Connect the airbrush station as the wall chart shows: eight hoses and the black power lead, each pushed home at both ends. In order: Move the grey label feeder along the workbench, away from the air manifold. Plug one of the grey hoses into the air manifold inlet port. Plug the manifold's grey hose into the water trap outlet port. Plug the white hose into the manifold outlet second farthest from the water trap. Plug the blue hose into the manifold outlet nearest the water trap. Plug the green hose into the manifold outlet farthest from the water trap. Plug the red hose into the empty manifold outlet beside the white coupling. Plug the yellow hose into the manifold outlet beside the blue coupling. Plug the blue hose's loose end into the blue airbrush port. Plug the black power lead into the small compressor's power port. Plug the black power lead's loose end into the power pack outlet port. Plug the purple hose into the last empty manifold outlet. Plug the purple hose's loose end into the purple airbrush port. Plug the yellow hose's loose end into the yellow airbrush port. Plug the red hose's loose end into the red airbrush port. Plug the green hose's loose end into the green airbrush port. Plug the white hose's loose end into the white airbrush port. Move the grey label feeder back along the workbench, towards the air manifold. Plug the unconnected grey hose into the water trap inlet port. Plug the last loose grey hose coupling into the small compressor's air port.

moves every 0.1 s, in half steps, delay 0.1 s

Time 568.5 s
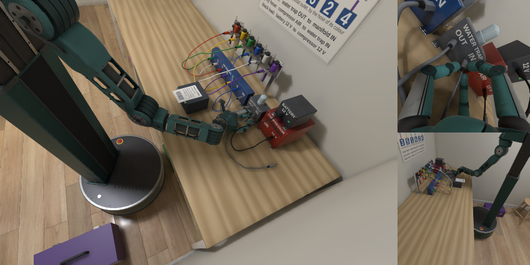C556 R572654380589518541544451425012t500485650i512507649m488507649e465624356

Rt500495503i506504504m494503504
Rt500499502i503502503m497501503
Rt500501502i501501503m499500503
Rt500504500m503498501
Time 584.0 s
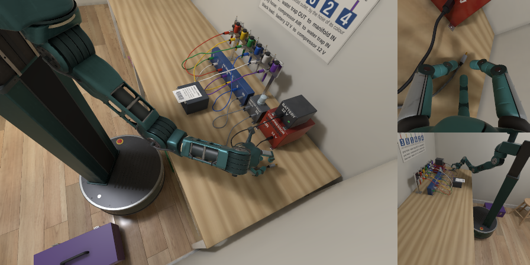C556 R581653326580560508538460417029t500477652i520511653m480511652e483626335

hold
hold
hold
hold
hold
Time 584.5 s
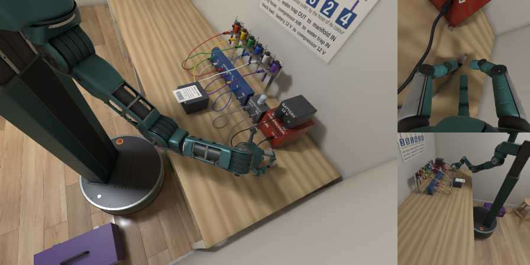C556 R581653326579560508538460417029t500477652i520511653m480511652e484624335

R500500500
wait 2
R502500499500504500500
R503500497500506500500
hold
R500500500500502500500
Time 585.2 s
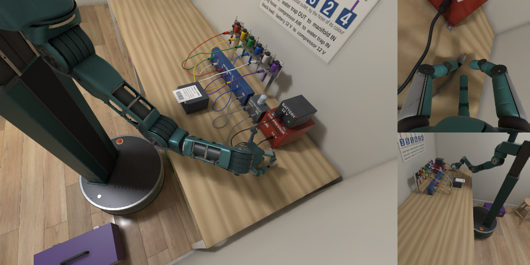C556 R582653326580560506536460416029t500477652i520511653m480511652e484624335

hold
hold
hold
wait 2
R522508498498500504500t500501500i497498499m502499499
